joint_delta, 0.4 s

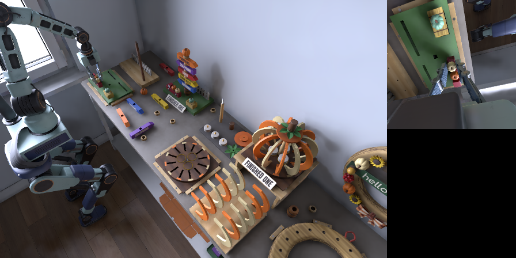R joints -70 22 -52 121 24 48 93, 388 167 77, 0 0 -100, -100 0 0, 27. Torso joints 220. Base. Camera 90 -1091 1053, 39 49 -78, 77 -64 -1

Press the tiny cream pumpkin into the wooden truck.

R513514513504515487488488 B500500500
